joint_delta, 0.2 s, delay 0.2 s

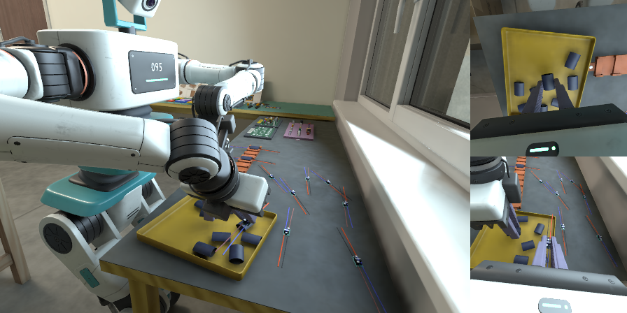R joints 92 69 -104 107 -55 49 -60, 451 -181 95, 12 68 -72, 99 -17 0, 11. L joints 89 -8 -97 86 -91 83 -81, 350 -120 47, 0 0 -100, -8 100 0, 30. Torso joints 284. Base. Camera 545 -613 378, -26 90 -34, 96 29 3

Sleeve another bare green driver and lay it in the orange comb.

R500499500502498499503497 L516618518583525512670497 B500500500
